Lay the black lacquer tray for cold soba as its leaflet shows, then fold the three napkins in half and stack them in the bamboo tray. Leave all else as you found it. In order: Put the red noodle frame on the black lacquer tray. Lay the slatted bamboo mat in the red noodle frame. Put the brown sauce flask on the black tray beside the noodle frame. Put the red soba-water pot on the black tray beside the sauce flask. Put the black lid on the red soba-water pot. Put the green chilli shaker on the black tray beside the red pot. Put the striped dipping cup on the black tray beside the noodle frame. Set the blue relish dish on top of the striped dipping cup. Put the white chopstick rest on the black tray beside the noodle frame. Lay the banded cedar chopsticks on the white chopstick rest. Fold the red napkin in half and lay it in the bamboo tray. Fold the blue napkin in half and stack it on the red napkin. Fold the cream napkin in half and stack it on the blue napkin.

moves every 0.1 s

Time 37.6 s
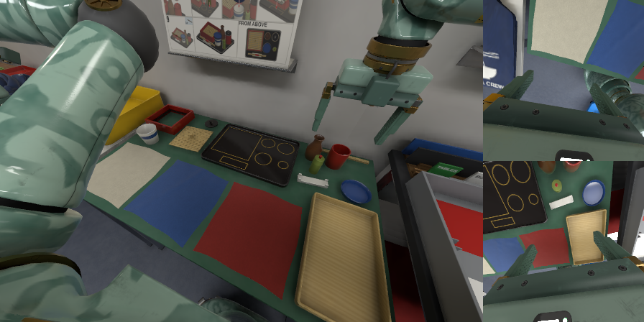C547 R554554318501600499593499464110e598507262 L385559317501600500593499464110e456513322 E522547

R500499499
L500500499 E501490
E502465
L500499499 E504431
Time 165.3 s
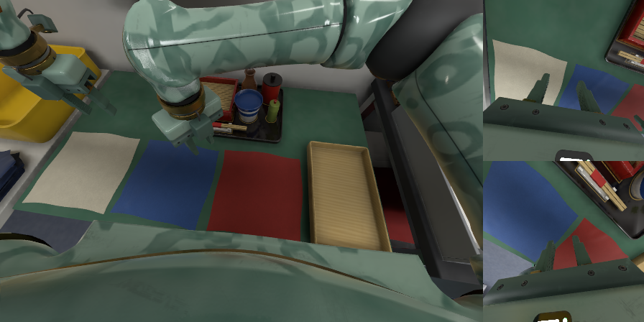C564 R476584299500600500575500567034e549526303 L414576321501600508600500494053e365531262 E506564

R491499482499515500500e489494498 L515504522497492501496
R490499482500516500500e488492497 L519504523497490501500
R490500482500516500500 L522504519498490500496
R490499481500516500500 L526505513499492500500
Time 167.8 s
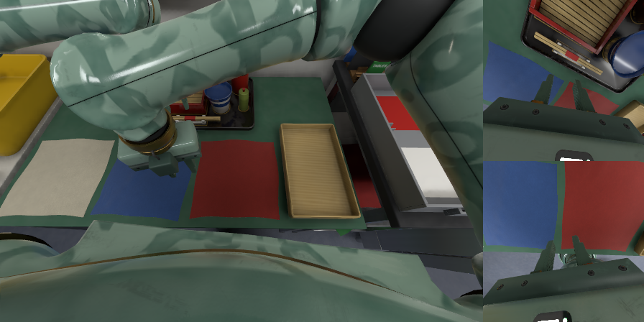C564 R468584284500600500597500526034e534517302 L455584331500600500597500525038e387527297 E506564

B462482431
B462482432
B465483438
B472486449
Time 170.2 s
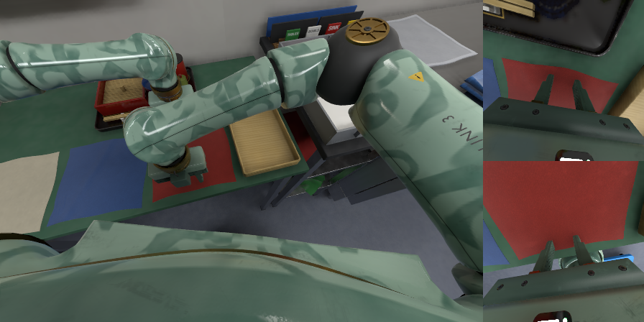C564 R466608287500600499597500525037e534533300 L454606333500600500597500525038e391540299 E506564

R501508500 L500508499
hold
hold
R500500499
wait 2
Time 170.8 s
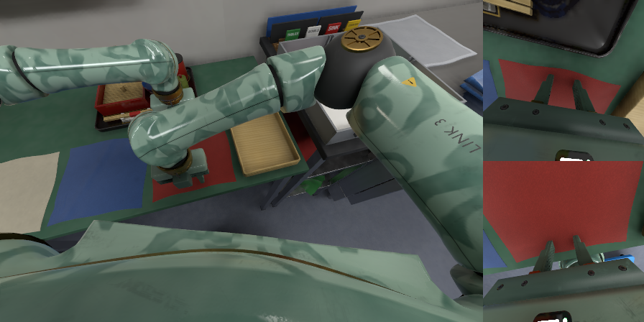C564 R466610287500600500597500525037e534535300 L454608333500600500597500525038e391541299 E506564

hold
hold
R501499499
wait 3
R500500499 L501500499
R500501499 L501501499
R500502499 L500502500
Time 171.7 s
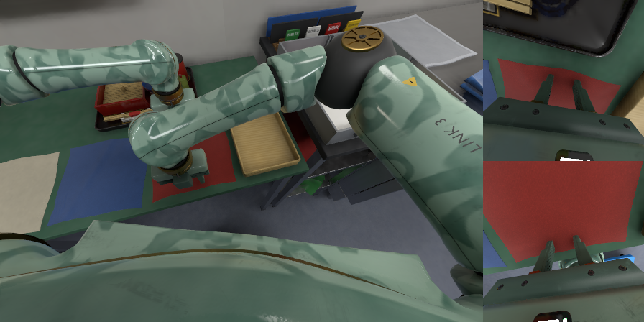C564 R466610286500600500597500525037e534535300 L454608333500600500597500525038e391541299 E506564

R500503500 L500503500
L500503499
R500502500 L500503499
hold
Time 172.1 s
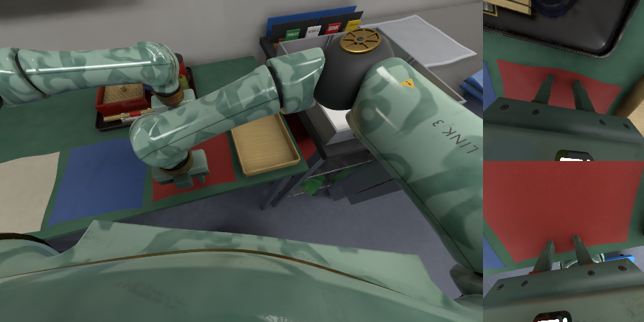C564 R466611287501600500597500525037e534536300 L454609334500600500597500525038e391542299 E506564

L500503499
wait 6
L500502499
hold
hold
hold
L500503499
R500502500500500501497 L500503499500500500496
hold
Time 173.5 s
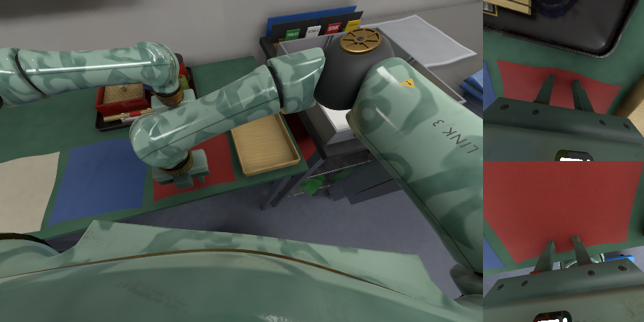C564 R466611287500600500597500525034e534536300 L454609334500600501597500525035e391542299 E506564

hold
hold
R500502500500500500496 L500502499499500500495
hold
R499501499500500501497 L500503499
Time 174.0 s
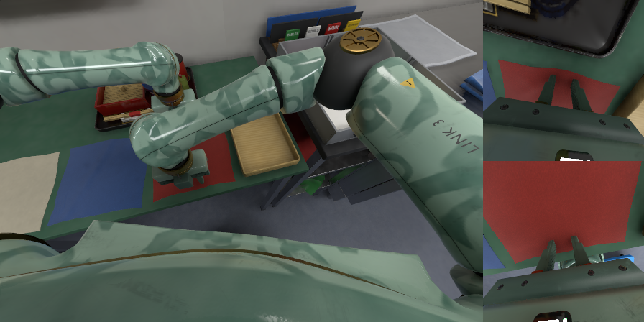C564 R466611287501600500597499525031e534536300 L454609334500600500597500525030e391542299 E506564

hold
R499502500500500501497 L500503499500500500496
hold
hold
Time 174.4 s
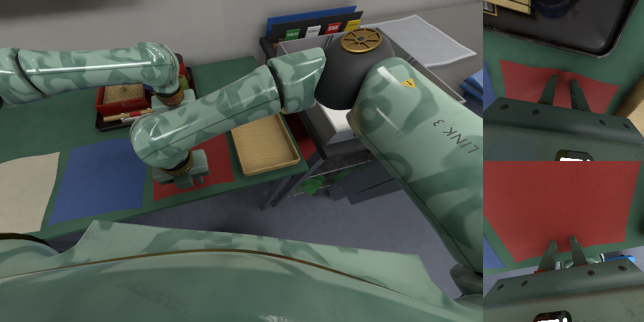C564 R466611287500600500597500525026e534536300 L454609334500600501597500525027e391542299 E506564

hold
R499502500500500500497 L499503499499500500495
hold
R499502499500500501497
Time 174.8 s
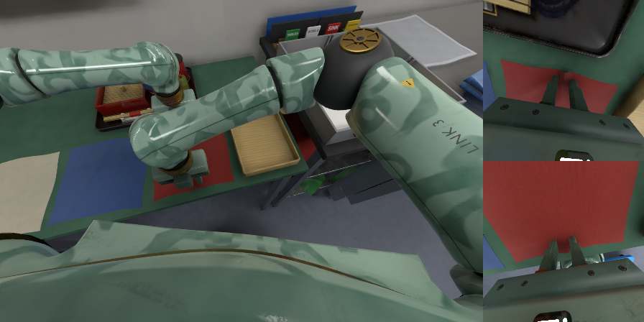C564 R466611287501600500597499525021e534536300 L454609334500600500597500525022e391542299 E506564

hold
R499502500500500500497 L500503499500500500496
hold
hold
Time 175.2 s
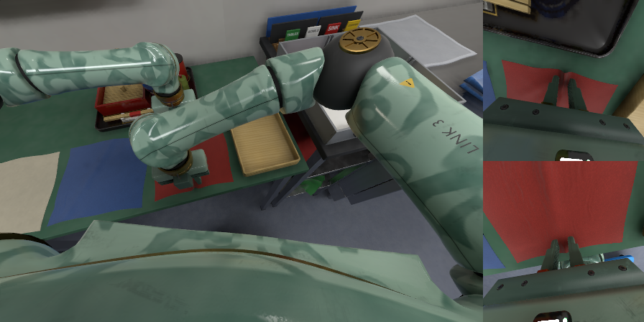C564 R466611287501600500597499525018e534536300 L454609334500600501597499525019e391542299 E506564

hold
R500502499500500501496 L499503499499500500495
hold
hold
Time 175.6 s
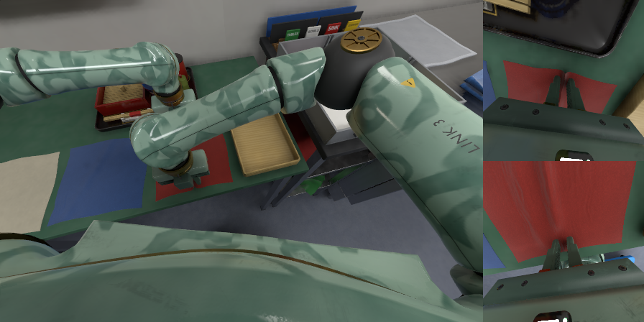C564 R466611287500600500597500525015e534536300 L454609334500600500597500525014e391542299 E506564

R500502499500500500497
R500502499500500500495 L499503500500500500496
hold
hold
hold
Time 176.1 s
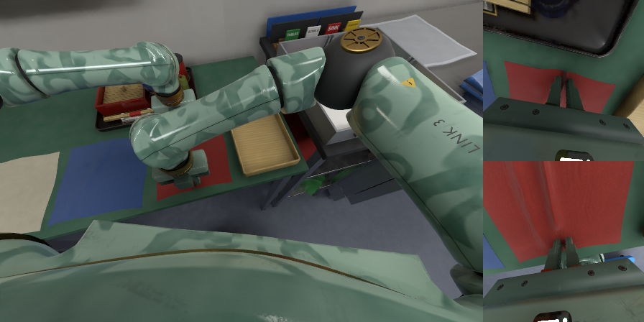C564 R466611287500600501597500525010e534536300 L454609334501600500597499525011e391542299 E506564

R499502499499500500497 L500503500500500501497
hold
hold
L499502499
L499503499499500500495
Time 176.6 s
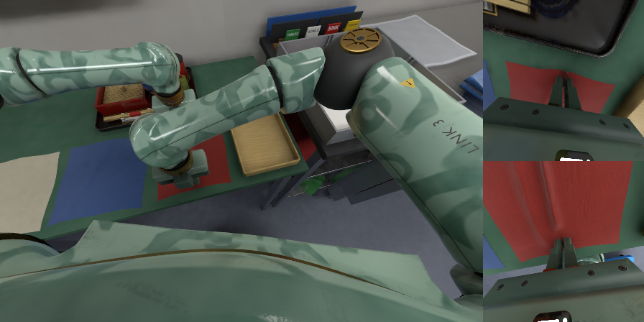C564 R466611287501600500597499525006e534536300 L454609334500600501597500525006e392542299 E506564

hold
L499503500500500500500
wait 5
L499502500
hold
L499503500
hold
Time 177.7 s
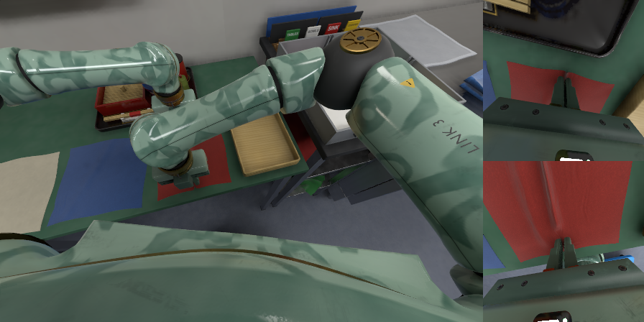C564 R466611287501600500597499525006e534536300 L454609334500600500597500525002e391542299 E506564

R499503500500500501495
hold
R500502499
hold
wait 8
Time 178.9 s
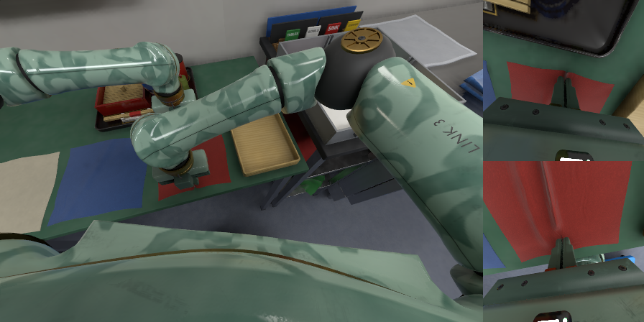C564 R466611287500600500597500525002e535536300 L454609334500600500597500525002e392542299 E506564

R499498499 L499499500
R499494499 L499494500
R500486499 L500486500
R501480499 L500479500
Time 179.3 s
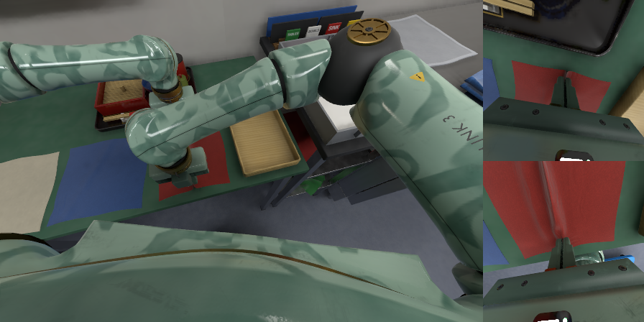C564 R466606287500600500597500525002e535534300 L454605333500600500597500525002e391540299 E506564

R501477499 L500476500
R500477499 L500476500
R500477499 L501477500
R501478500 L502477501
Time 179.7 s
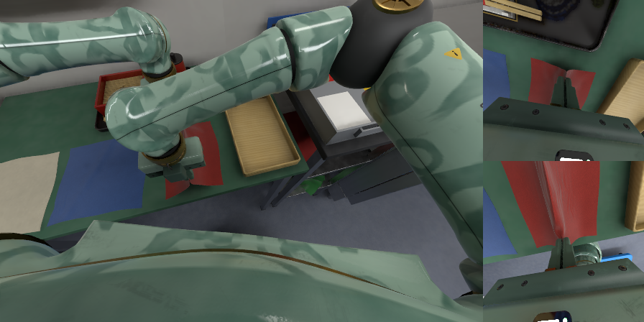C564 R466597287500600500597500525002e536527300 L454595333500600500597500525002e391535299 E506564

R503478501 L503477502
R504479501 L505478502
R507479502 L507479503
R509480503 L509479504
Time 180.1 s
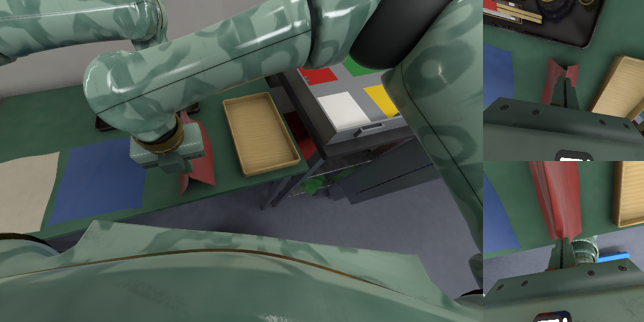C564 R469587288499600500597500525002e538520300 L456586334500600500597500525002e392529300 E506564

R510483503 L510481505
R509486503e509494501 L509485504
R506490502 L506490503
R503494501 L503494502
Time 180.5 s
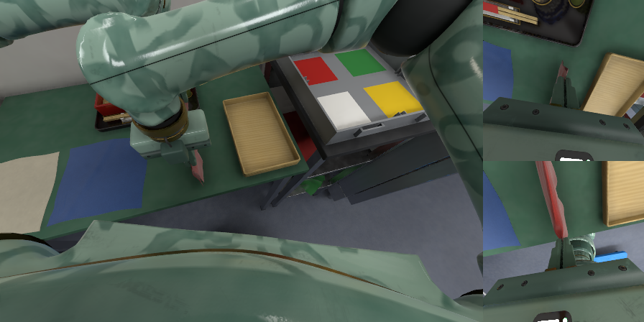C564 R471582289499600500597501525002e542517300 L460581336500600500597500525002e396525302 E506564

R501497500 L501497501
R501499499
hold
hold
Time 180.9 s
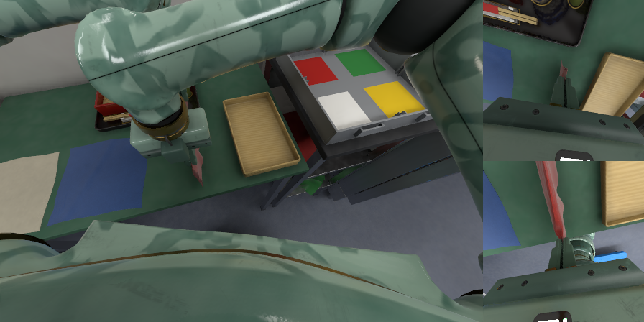C564 R472582289500600500597500525002e543516300 L460580336500600500597500525002e396525302 E506564

hold
hold
hold
hold
